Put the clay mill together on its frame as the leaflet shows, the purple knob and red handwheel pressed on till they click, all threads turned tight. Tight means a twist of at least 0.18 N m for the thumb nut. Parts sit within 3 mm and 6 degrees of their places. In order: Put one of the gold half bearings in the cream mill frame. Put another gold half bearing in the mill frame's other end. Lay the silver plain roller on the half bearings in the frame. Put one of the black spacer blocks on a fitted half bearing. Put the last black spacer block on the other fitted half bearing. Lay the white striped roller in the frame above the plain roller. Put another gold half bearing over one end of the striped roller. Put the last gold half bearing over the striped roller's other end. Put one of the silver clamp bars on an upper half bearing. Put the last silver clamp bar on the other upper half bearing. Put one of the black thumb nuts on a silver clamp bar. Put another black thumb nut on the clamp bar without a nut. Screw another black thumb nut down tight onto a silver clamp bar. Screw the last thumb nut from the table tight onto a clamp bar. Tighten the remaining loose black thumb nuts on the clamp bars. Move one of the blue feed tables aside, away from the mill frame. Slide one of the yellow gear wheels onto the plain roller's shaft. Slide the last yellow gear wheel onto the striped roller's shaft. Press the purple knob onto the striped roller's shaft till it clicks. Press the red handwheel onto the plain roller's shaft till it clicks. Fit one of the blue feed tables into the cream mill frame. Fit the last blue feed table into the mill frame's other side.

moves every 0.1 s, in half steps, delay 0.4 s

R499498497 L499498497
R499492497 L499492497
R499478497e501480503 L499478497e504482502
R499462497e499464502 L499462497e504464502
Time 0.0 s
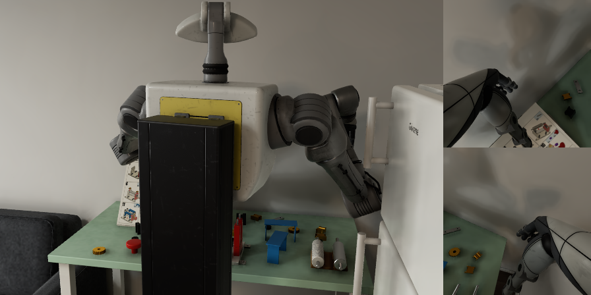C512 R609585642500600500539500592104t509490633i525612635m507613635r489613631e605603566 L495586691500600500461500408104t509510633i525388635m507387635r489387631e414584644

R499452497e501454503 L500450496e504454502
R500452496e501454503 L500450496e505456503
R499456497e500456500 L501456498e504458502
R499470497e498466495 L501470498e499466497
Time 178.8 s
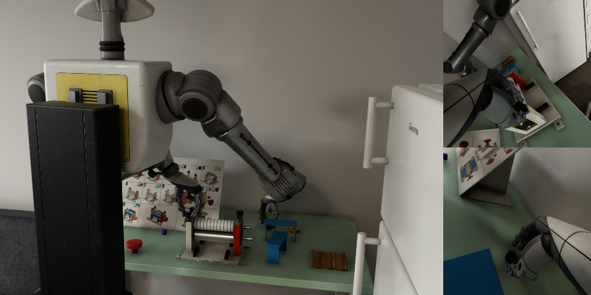C512 R549666672498600503444496583035t514525634i526576636m506577636r489544572e542591572 L472635617503600503402502518017t516466634i525434635m507432635r489454560e365614615

Rt501508497i499496498m500498498r500500498 Lt496482494
Rt501515495i498493498m500494497r500500497 Lt496482494
Rt502520493i499491497m500492496r500500497 Lt496482494
Rt501518494i498490497m500492497r500500497 Lt496482494
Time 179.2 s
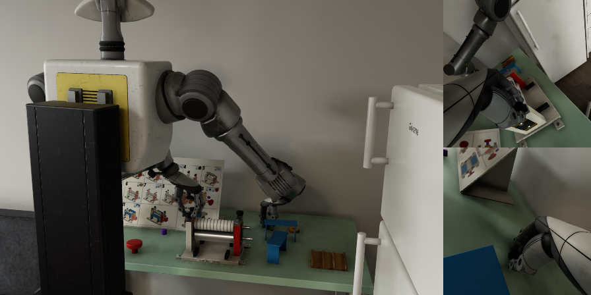C512 R549669673498600503444496583019t515531635i526567636m506567636r489544572e541591573 L472635617503600503402502518017t516466634i525434635m507432635r489454560e365614615

Rt501518494i498489496m500492497r500500497 Lt496482494
R496486498501498498500t501518494r500500497 Lt496482494
R494468494t501518494r500500497 Lt496482494
R484450487500494500500t501518494r500501497 Lt496482494
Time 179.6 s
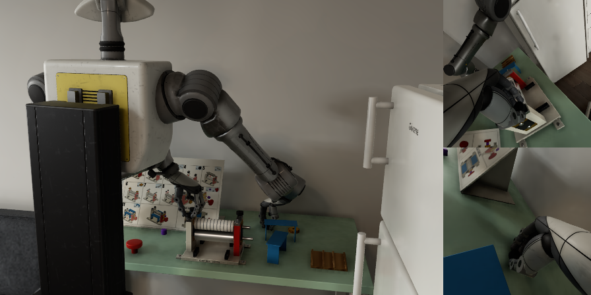C512 R549669672498600503444496583017t516534633i526567635m507566635r489544568e541591573 L472635617503600503402502518017t516466634i525434635m507432635r489454560e365614615

R469436474500488500500t501518494r500501497 Lt495482494
R455430465500484500500t501518494r500501497 Lt495482494
R448428458499480502500t501518494r500501498 Lt495482494
R444428456499478502500t501518494 Lt495482494
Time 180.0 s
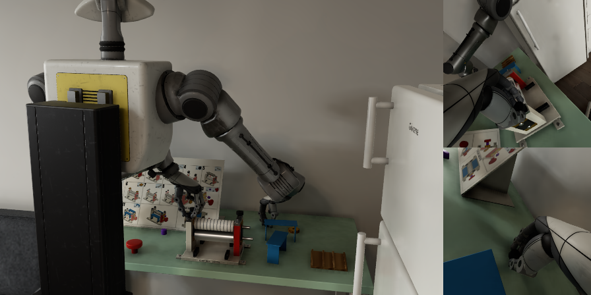C512 R548665672498600503443496582017t516534634i526567635m507566635r489544564e542591571 L472635617503600502402502518017t516466634i526434635m507432635r489454560e365614615

R442428455499478502500t501518494r500501499 Lt495482494
R442428455497480501500t501518494 Lt495482494
R442428455497480501500t501518494 Lt495482494
R445432450499476502500t501518494 Lt495482494
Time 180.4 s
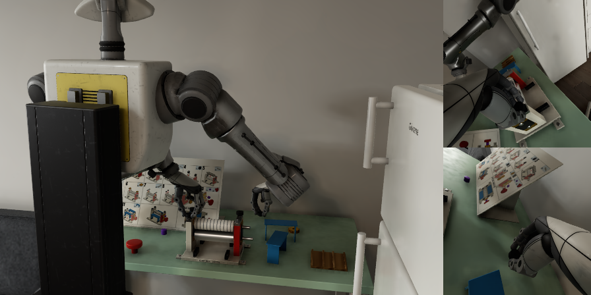C512 R539650664498600504433496574017t516534634i526567635m507566635r489545561e548591561 L472635617503600502402502518017t516466634i526434635m507432635r489454560e365614615

R448440440499474502500t501518494 Lt495482494
R457456427499474502500t501518494 Lt495482494
R469478413497472501500t501518494 Lt495482494
R477494404496470503500t501518494 Lt494482494
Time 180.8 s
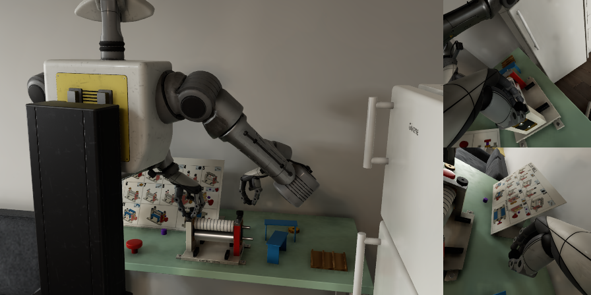C512 R525633653499600503421497561017t516534634i526567635m507566635r489546560e554588552 L472635617503600502402502518017t516466634i526434635m507432635r489454560e365614615

R481502401496470503500t501518494 Lt494482494
R482504402497470501500t501518494e511490438 Lt494482494
R484506403497472501500t501518494 Lt494482494
R486506413499474502500t501518494i499489497 Lt494482494
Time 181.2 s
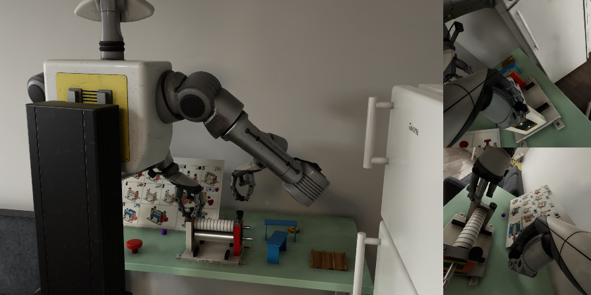C512 R519628636498600503410497544017t516534634i526567635m507566635r489546560e559585541 L472635617503600502402502518017t516466634i526434635m507432635r489454560e365614615

R488506430499480502500t500518494 Lt494482494
R490510451497486501500t500518494 Lt494482494
R493518471497492501500t500518494 Lt494482494
R496516486498496499500t500518494 Lt494482494
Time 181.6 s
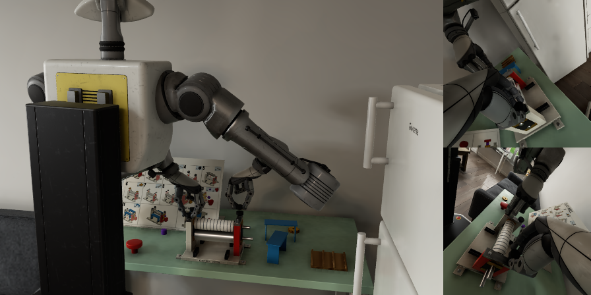C512 R516629616497600502403497525017t516534634i526567635m507566635r489546560e561582527 L472635617503600502402502518017t516466634i525434635m507432635r489454560e365613615

R496508495498498499500t500518494 Lt494482494
Rt500518494 Lt493482494
R498498499t500518494 Lt493482494
Rt501518494 Lt493482494
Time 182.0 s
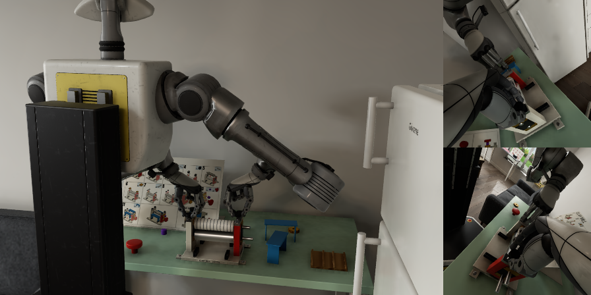C512 R515632608497600501402497519016t516534634i527567635m507566635r489546560e561581522 L472635617503600502402502518017t516466634i526434635m507432635r489454560e365613615

R500498500499500502500t501518494 Lt493482494
R500498504495500504500t501518494 Lt493482494
R500502504493500505500t501518494 Lt493482494
R499506502t501518494 Lt493482494
R498508499t501518494 Lt493482494
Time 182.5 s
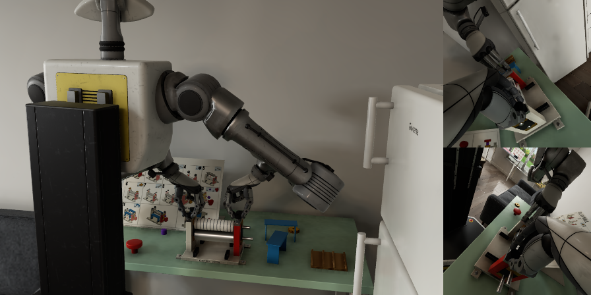C512 R515632608497600501402497518016t516534634i527567635m507566635r489546560e561581523 L472635617503600503402502518017t516466634i525434635m507433635r489454560e365613615

R496510498t501518494 Lt493482494
R496508498t501518494 Lt493482494
Rt501518494m499493498 Lt493482494
R498498499t501519494 Lt493482494
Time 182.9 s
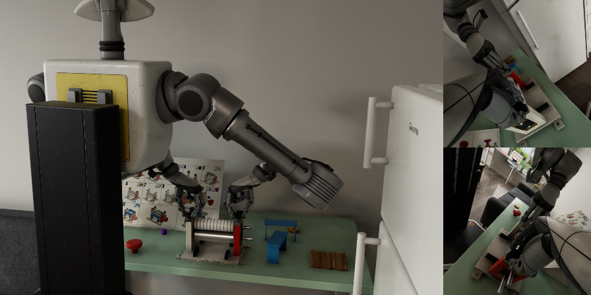C512 R515633609494600497402495518016t516534634i527567635m507566635r489546560e561581524 L472635617503600502402502518017t516466634i526434635m507433635r489454560e365613615

Rt501519494 Lt493482494
Rt501518494 Lt493482494
Rt501518494 Lt493482494
Rt501518494i497489496 Lt493482494
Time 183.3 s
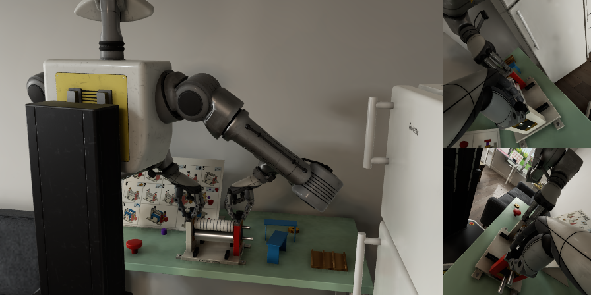C512 R515634609494600497402495518016t516534633i527566635m506566635r489546560e561581525 L472635617503600503402502518017t516466634i525434635m507432635r489454560e365613615

Rt501518494 Lt493482494
R496496500t501518494 Lt493482494
R496488500t501518494 Lt493482494
R496486498t500518494 Lt493482494
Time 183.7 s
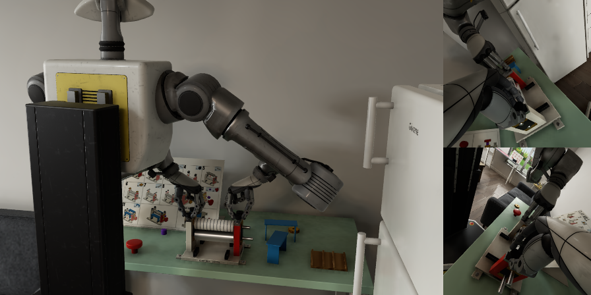C512 R515634609494600497402495518016t516534633i527566635m506566635r489546560e561581525 L472635617503600503402502518017t516466634i525434635m507432635r489454560e365613615

R498490499t500512497i498492498m501496499 Lt493482494
R498496499t500512497 Lt493482494
Rt500512496 Lt493482494
Rt500512497m500495498 Lt493482494
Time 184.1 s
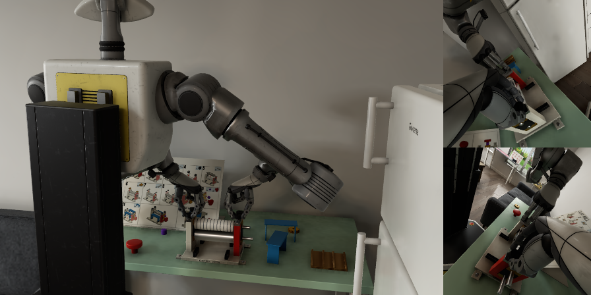C512 R515632609494600497402495518016t516534633i526566635m506566635r489546560e561581525 L472635617503600502402502518017t516466634i526434635m507433635r489454560e365613615

R496500498503500499500t500512497 Lt493482494
R496502495508500498500t500513497i498491497 Lt493482494
R496504495510500499500t500514496 Lt493482494
R495506497t500514496 Lt493482494
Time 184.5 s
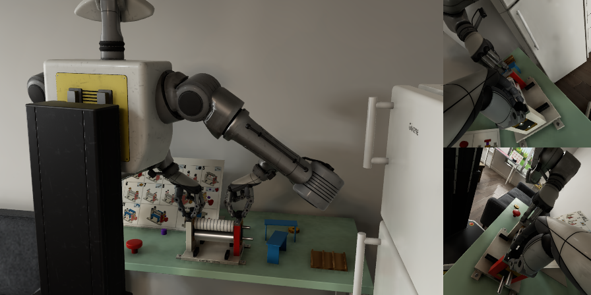C512 R515632609494600497402495518017t516533634i526567636m507566636r489546560e562581525 L472635617503600503402502518017t516466634i525434635m507433635r489454560e365613615

R496506498t500514496m500495498 Lt493482494
R498506499t500514496 Lt493482494
R498508499t500514496 Lt493482494
R497508501t500515496i499491497 Lt493482494
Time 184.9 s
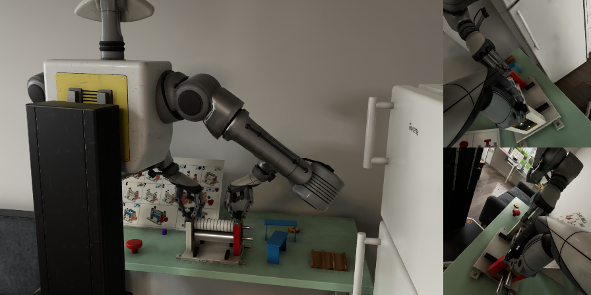C512 R515632609495600502402495518017t516533634i526567636m507566636r489546560e561581522 L472635617503600503402502518017t516466634i525434635m507432635r489454560e365613615

Rt500515495 Lt493482494
R496500498t500516495i498490497m500494498 Lt493482494
Rt500517494i498490496m500493497 Lt493482494
Rt500517494 Lt493482494
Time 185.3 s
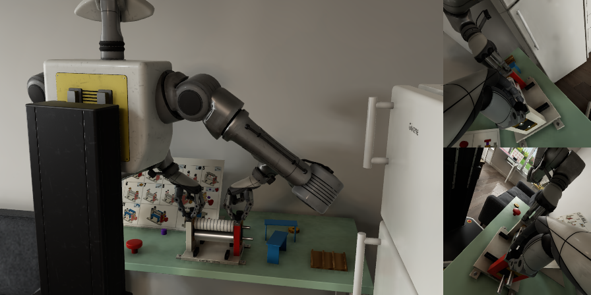C512 R515634609495600502402495518017t516533634i526567636m507566635r489546560e560582522 L472635617503600502402502518017t516466634i526434635m507432635r489454560e365613615

Rt500518494i498489496 Lt493482494
R496498498499500497500t500509498i499495499m500496499 L498498499499500502500t496491497i500504499m500505498
R496498500496502491500t500500501i500500501m500500501 L498498499495500504500t500501500i500501500m500501500
R490498485497502489500t500499500i500501500m500501500 L505498516495500504500i500499500m500499500
R480498457 L514498542
R493500458t500501499i500502500m500500499 L502498539t500499500i499499500m500498500
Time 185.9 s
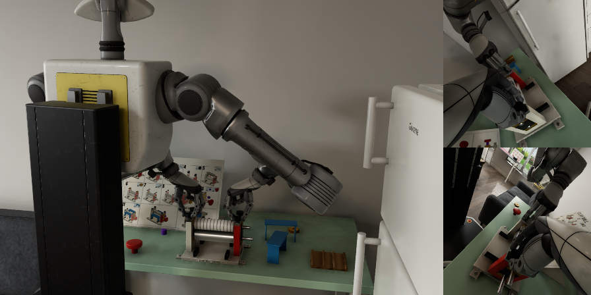C512 R514635609495600502402495518016t516534634i527566635m507566635r489546560e560582522 L472635617503600502402502518017t516466634i526434635m507432635r489454560e365613615

R528498495500500500500t500498500i500504500m500503500r500499502 L468498501t500501500i500498500m500497500r500501502
R540498535t499495500i499506500m500506500r500499506 L455498462t499504500i500495500m500495500r500502505
R528498565m499503499r500497507 L464502435i500498499r500501506
R505500566t500498500m498493497r500498507 L490502438i500508498r500501504
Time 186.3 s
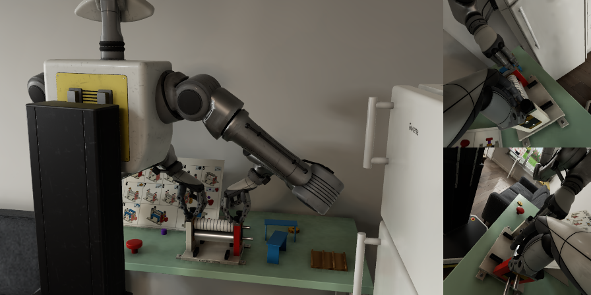C512 R512635603500600500402500519019t516532634i527567635m507568636r489546560e560581519 L474635622500600500402500518019t516468634i526433635m507432635r489454560e368612619

R477498542m499494498r500499505 L521504457i499506499m501509498
R454498500i498492499m500498500 L542500498i500501500m501509498
R448498458i499498499 L548498537m500502499r500500502
R465498438m501500500r500500501e492504448 L529496556m500499500r500500503
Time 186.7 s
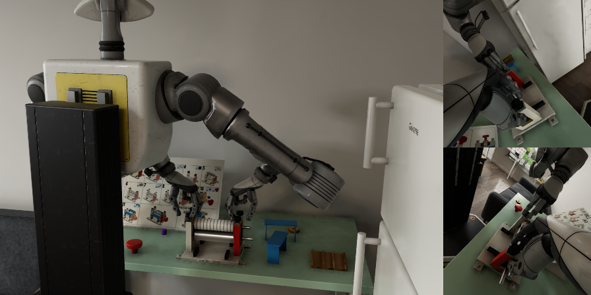C512 R518635613500600500402500519033t515528634i527580636m506575635r489543568e561581527 L469635612501600500402501518032t515471634i526426635m506420637r489456566e363614613

R493500433i500501500 L503494563
R522500459t502512499 L471498537t502490499e474492515
R545498501 L446498498e454502489
R545498538t500501500 L448500461t500499500i500499500r500501501e455510469
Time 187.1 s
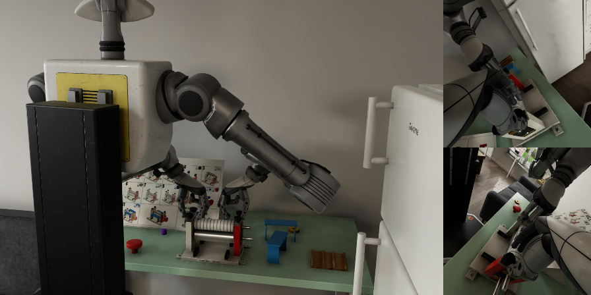C512 R510635608501600500402501519039t513518635i525573635m507573635r489543571e560583523 L477635618500600500402500518037t513481635i526427635m507427635r489456569e371613618

R528498563t500499500 L466500436t500501500e475514457
R504498564m498492498 L493502437i500510499
R475498541m499493499 L523504458m501510498
R453498499i499492499m500499500 L542500498i500501500m500509498
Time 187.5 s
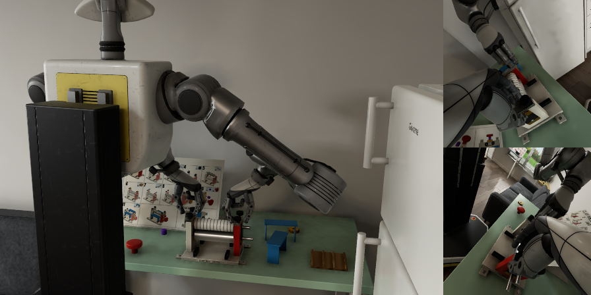C512 R516635605500600500402500519030t515529634i525573635m508578636r489543571e561580518 L470634621501600500402501518031t515471634i526421636m507426635r489456570e365612619

R448498458i500498500 L548498537m500502500
R466498436i501500500m500501500 L528498558
R493500433i500501500 L500496564
R521500461t502512499i500501500 L472496535t502490499m500499500
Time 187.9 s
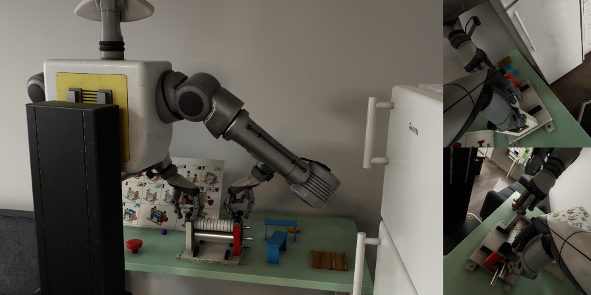C512 R514635614500600500402500519029t515528634i525573635m507573635r489543571e560583529 L473635612500600500402500518028t515472634i526427635m507427635r489457571e368614613

R545498501 L449498498t501497500r500500501
R544498537t500501500 L448500461
R530498562t500499500e502510560 L466500436t500501500
R505500562m499492498 L493502437i500509499
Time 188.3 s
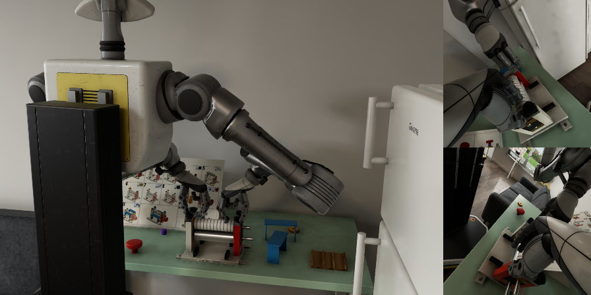C512 R512635603500600501402500519030t515527634i525573635m507573635r489543571e561580518 L475635622500600500402500518029t515473634i526427635m507427635r489457571e368611620

R475498541t500499500i498492499m499493499 L523502458i499506499m501510498e533512477
R453498499i499492499m500499500 L542500498i500501500m501509498
R448498458i500498500 L548498537m500502500
R466498436 L528498558i500499500m500499500
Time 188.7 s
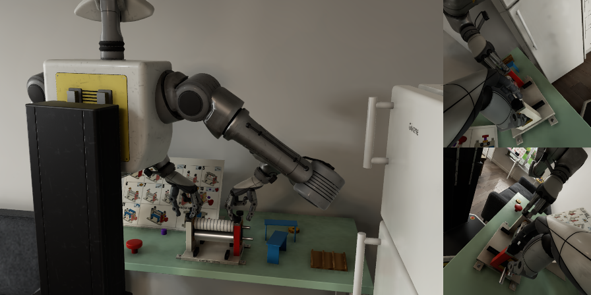C512 R518635612500600500402500519034t515528634i527582636m507576636r489543571e562580524 L468635614501600500402501518035t515472634i526425636m506417637r489457572e362613615

R493500433i500501500m500501500 L502496564t501493499
R521500461t502512499 L473498538t502489499
R545498501t501505499 L447498497t501496500
R544498537t500501500 L448498461t500499500
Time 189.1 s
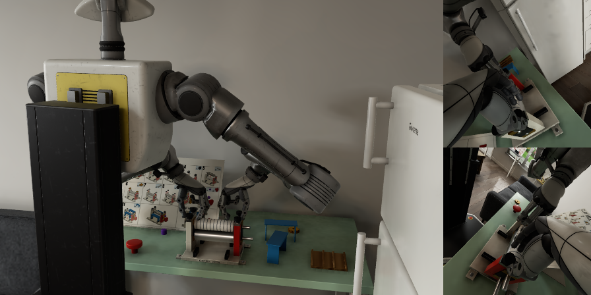C512 R510635608501600500402501519039t513518635i526573635m507573635r489543571e560583523 L477635618500600500402500518037t513481635i526427635m507427635r489457572e371613617

R529498564t500499500 L466500436t500501500
R505498562m499492498 L493502437i500509499
R476496540i498492499m499493499 L521504457t500501500i500506499m501510498e533512477
R454498498i498492499m500499500 L542500498i500501500m501509498e550502504
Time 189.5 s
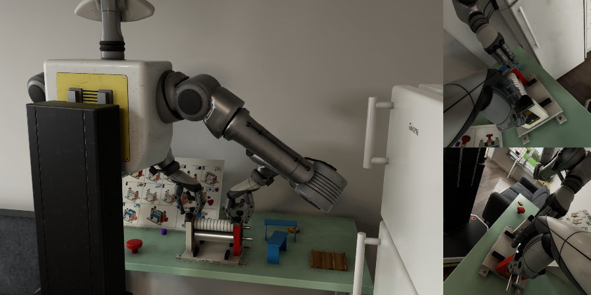C512 R516635605500600500402500519030t515529634i526573635m507578636r489543571e562579518 L470635621501600500402501518031t515471634i525421636m507426635r489457572e365612618

R448500458i500498500e486518472 L548498537m500502500e551490532
R465500438i500501500e492504448 L530496559m500499500e529484543
R492500434i500501500e502488442 L502494564e500484538
R521498461t502511499 L474498536t502490499
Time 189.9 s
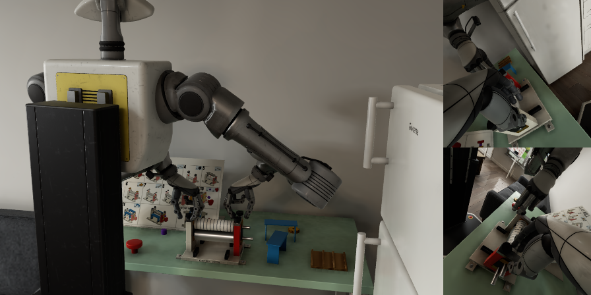C512 R515635615500600500402500519029t515528634i526574635m506572635r489543571e561581529 L472635611500600500402500518029t515472634i526427635m507426635r489457572e365615611

R545498501 L447500497t501496500
R544498537t500501500 L447498460t500499500
R529498564 L466500436t500501500
R518498560t500499500m499492498 L479502441i500509499
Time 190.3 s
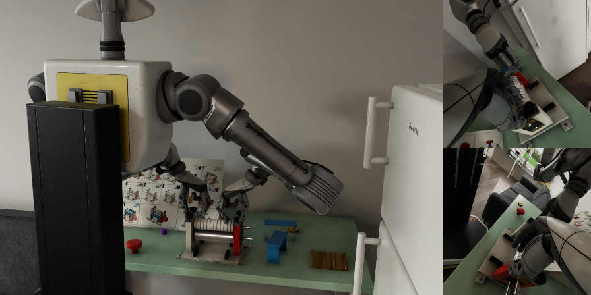C512 R511635603500600500402500519031t515526634i525573635m507573635r489543571e560582520 L476635622500600500402500518031t515474634i526427635m507426635r489457572e371612618

R509498534m499494498 L487502466i499506499m501510499
R502498508i499490498m500499500 L494500490i500501500m500511498
Ri499491498 Lm500509498
Li500499500m500507498
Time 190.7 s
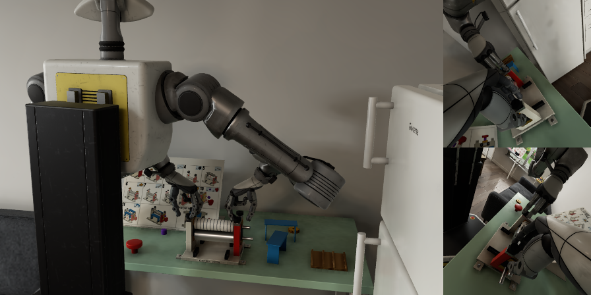C512 R519635613500600500402500519034t515528634i527582636m507574635r489543571e562580527 L468635613501600500402501518034t515472634i526426636m507418637r489457572e362614612

R485498499 L510500499
R462498502i500496500 L532500495
R448498490i501498500 L547500509m499502499
R449498459i501502501 L547500539m499499500
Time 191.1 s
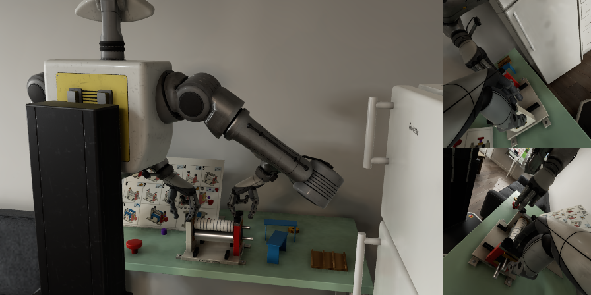C512 R520635614500600500402500519029t515528634i525574635m507573635r489543571e562580528 L467635611500600500402500518029t515472634i526427636m507426635r489457572e362615611

R467500439i501503501 L528498558500502500500m500496501e530486537
R492500434i500504501 L502496564e503484536
R519500460t502511499i500502500 L474498536t502490499
R546498500 L447498497t501497500
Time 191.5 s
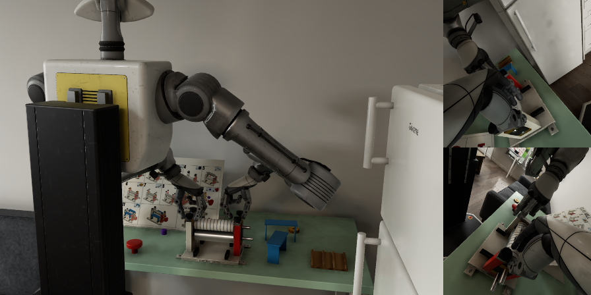C512 R512635613500600500402500519028t515528634i525569635m507573635r489543571e561582529 L475636613500600500402500518028t515473634i525426635m507431634r489457572e368615612

R545498538t500501500e507496533 L447498460
R528498563e499512561 L465500438t500501500
R505498562 L492502439i500510499
R476498540m499493498 L521504457i500507499m501510498
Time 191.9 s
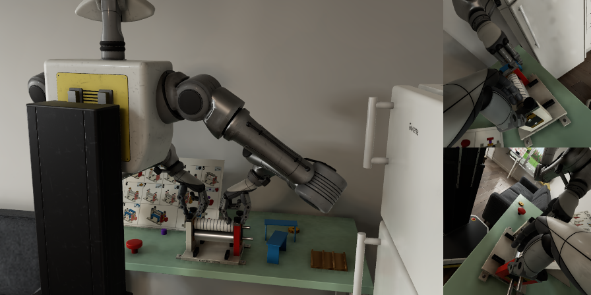C512 R515635604500600500402500519029t515528634i526573635m507574635r489543571e562579518 L472635622500600500402500519028t515471634i525426635m507427635r489457572e366612618

R454498500i498492498m500499499 L543500496i500501500m500509498
R448498458i499498500m500501500 L547498539i500499500m500502500
R465498438 L530498559
R492500434i500501500 L503496563m500499500
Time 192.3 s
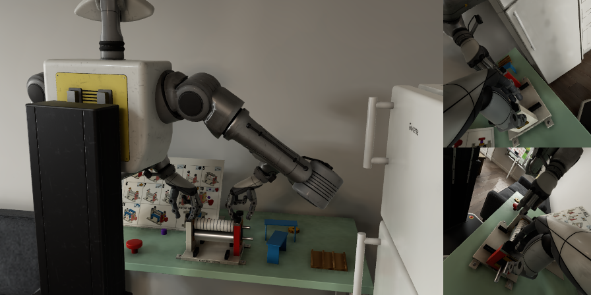C512 R516635614500600500402500519030t515528634i526575636m507573635r489543571e561582529 L471636611500600500402500519029t515472634i526428635m507425635r489457572e365615611

R521500461t502511499 L474496536t502490499m500499500
R546498500 L447498497t501497500
R544498537t500501500 L448500461
R529498564 L465500438t500501500e475518453
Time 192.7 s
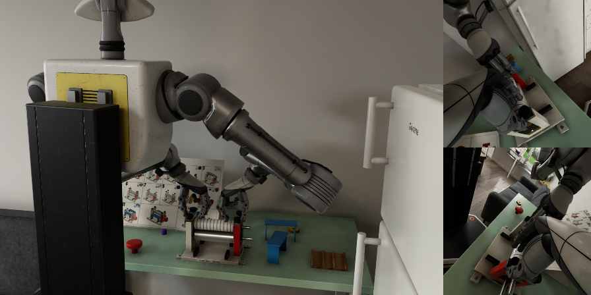C512 R510635604500600500402500519033t514524635i525573635m507574635r489543571e560581520 L477636621500600500402500519031t514475634i526427635m507427635r489457572e371612618

R504498564t500499500m499492498 L492502439i500509499
R475498541m499493498 L521504457i499506499m501510498
R453498499i499492499m500499500 L543500496i500501500m500509498
R448498458i500498500 L547498539m500502499
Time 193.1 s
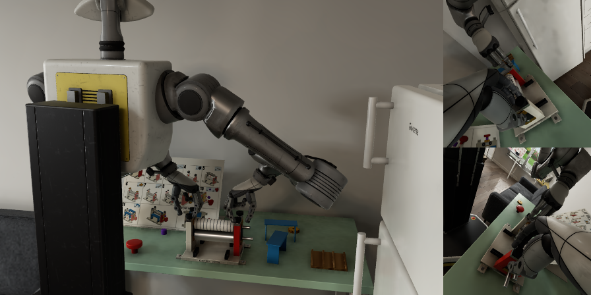C512 R517636608499600500402499519034t515529634i526577635m508581637r489543571e562578520 L469635618501600501402501519035t515472634i526418637m506421636r489457572e363613616

R466498436e493502446 L530498559i500499500m500499500
R492500434i500501500e500490441 L503496563
R519500460t502511499e507482461 L472496535t502490499
R545498501e513482498 L447498497t501497500
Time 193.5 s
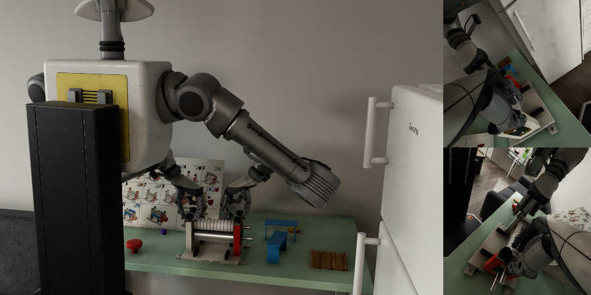C512 R511635611501600500402501519034t514523635i525572635m507573635r489543571e561582526 L475636614499600500402499519035t514479635i526427636m507428635r489457572e370614613

R545498538t500501500 L448498461
R529498564 L465500438t500501500
R505498562m499492498 L492502439i500510499
R475498539m499494498 L523504458i500507499m501511498
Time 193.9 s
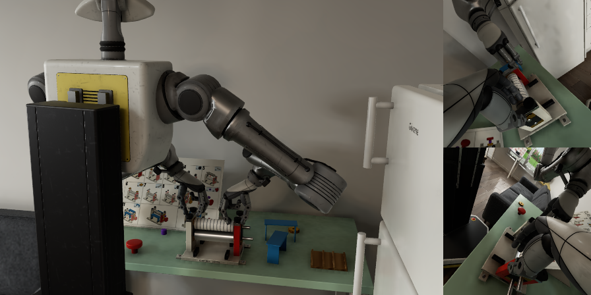C512 R515636604500600501402500519029t515528634i525573635m507574635r489543571e562579518 L472635621500600500402500519029t515471634i525426635m507426635r489457572e366613617

R454498498i499492499m500499500 L545500497i500501500m500510498
R448498458i500498500 L548498537m500502500
R465498438i500500501 L528498558m500499500
R492498434 L502496564i500499500e503486533
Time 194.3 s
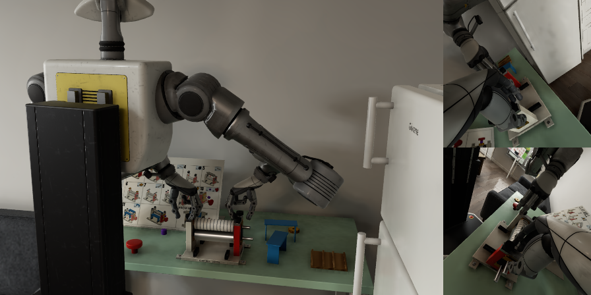C512 R518636614500600500402500519030t515528634i526576635m507574635r489543571e562580527 L469636612500600500402500519031t515472634i525427635m507423636r489457572e363615611

R521498461t502512499i500501500 L473496538t502490499
R545498501t501505499 L449498498t501497500
R545498538t500501500 L448498461
R528498563t500499500 L465500438t500501500
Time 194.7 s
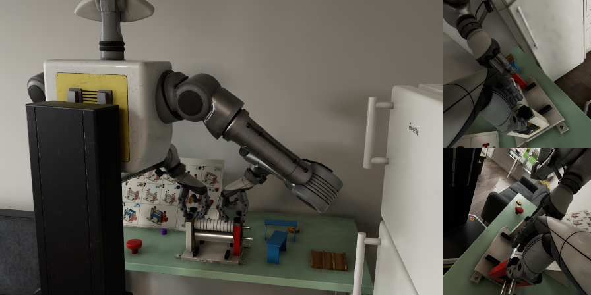C512 R510635606501600500402500519037t514520635i525573636m507573635r489543571e561582523 L477636620499600500402499519034t514477635i525427635m507427635r489457572e371613616

R504498564 L493502437i500510498
R476498540i498492499m499494498 L522504451i499510498
R452498497i499492499m500499500e484524509 L542498493i500502500m501510498
R446498457i500498500e486516472 L546498536i500499501m500502500
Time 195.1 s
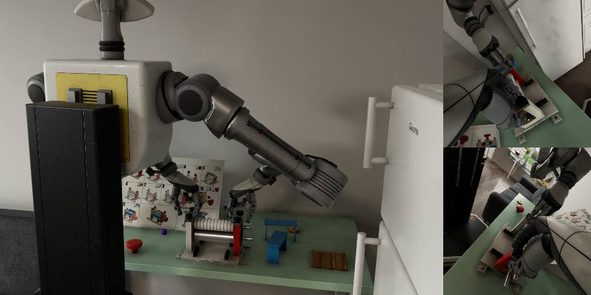C512 R518635608499600500402499519034t515529634i526577636m508581637r489543571e563578521 L469635618501600501402501518035t515472634i526417637m505423636r489457572e364613615

R470498445501492498500i500501500m500501500e497498464 L522498553500492500500
R509500455500476500500 L487496545501476498500i500499500
R525500484499466502500t502511499i500501500 L471498516501466498500t502490499m500499500
R517498511499464502500t501507499 L478498486501462498500
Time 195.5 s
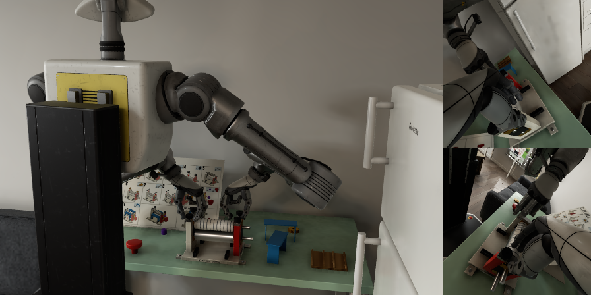C512 R511635611501600500402501519035t514522635i525572635m507573635r489543571e560582526 L475636614499600500402499519035t514479635i526427635m507428635r489457572e370615613

R504496522498472499500t500501500 L490498476500470500500t500499500
R500496513498486499500 L497498485502486501500t500501500
hold
Rt500499500
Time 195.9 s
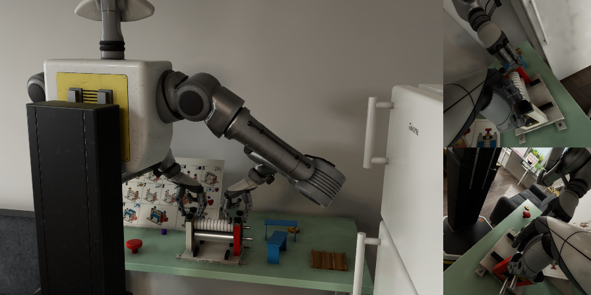C512 R514636606500600501400500501030t515528634i525574635m507574635r489543571e563579525 L473636619500600500400500501029t515472634i525426635m507427635r489457572e368615610

R496498498500500500500 L496498498
hold
hold
L496498500
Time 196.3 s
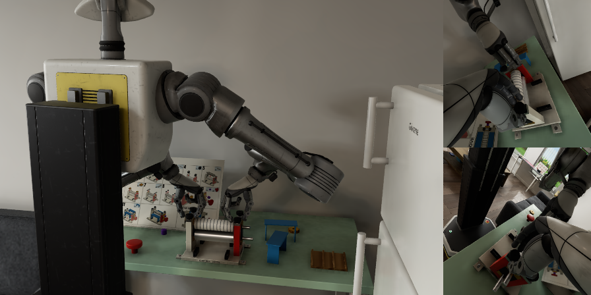C512 R514636609500600500400500491029t515528634i525574635m507574635r489543571e563578532 L473636617499600500400499491029t515472634i526426635m507426635r489457572e369618602

hold
L496500498
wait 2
Rt500502500i500498500m500499500 Lt500499500i500502500m500502500
R498498499t501505500i500495500m500495500 Lt501496500i500505500m500505500
